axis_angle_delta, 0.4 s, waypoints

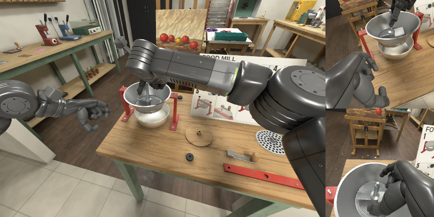R 601 153 1003, 23 41 -88, 88 -48 0, 49, tips 15 3 124, 15 90 125, 7 44 75, -10 40 66, -21 39 60. L 436 281 944, -4 -42 -91, -99 10 0, 25, tips 16 -19 106, 16 -74 107, 6 -44 75, -10 -40 66, -21 -39 60. Base. Camera 163 17 1276, 75 13 -65, 15 -99 -2

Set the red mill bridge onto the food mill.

right position: -1.1 -2.4 3.4; rotation: -0.11 0.02 0.99 1.1; gripper: 2.9; thumb: 0.0 1.2 -1.4; index: 0.0 -1.2 -1.3; middle: 0.0 0.0 0.0; ring: 0.0 0.0 0.0; little: 0.0 0.0 0.0
left position: 0.0 0.0 0.0; gripper: 2.4; thumb: 0.0 -0.1 0.0; index: -0.1 0.0 0.0; middle: 0.0 0.0 0.0; ring: 0.0 0.0 -0.1; little: 0.0 0.0 0.0
base: 0.0 0.0 0.0
